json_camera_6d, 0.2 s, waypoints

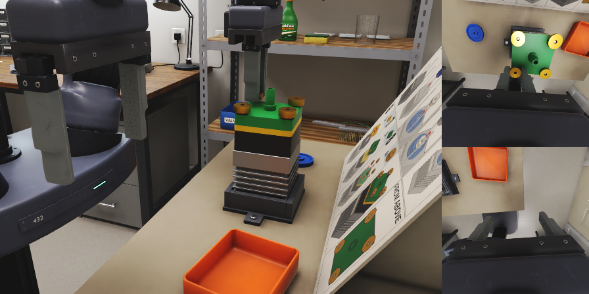R -105 -2 343, 0 93 37, -36 34 -87, 96. L 51 -84 583, 0 93 37, -37 34 -86, 21. Camera 301, 0 -93 -37
{"right": {"position": [-0.105, -0.002, 0.343], "rotation": [0.933, 0.134, -0.334, -0.359, 0.343, -0.868], "gripper": 0.096}, "left": {"position": [0.051, -0.084, 0.583], "rotation": [0.929, 0.136, -0.344, -0.369, 0.341, -0.865], "gripper": 0.021}}

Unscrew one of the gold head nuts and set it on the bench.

{"right": {"position": [-0.105, -0.002, 0.343], "rotation": [0.933, 0.133, -0.334, -0.359, 0.343, -0.868], "gripper": 0.096}, "left": {"position": [0.051, -0.084, 0.583], "rotation": [0.991, -0.049, 0.125, 0.135, 0.365, -0.921], "gripper": 0.000}}
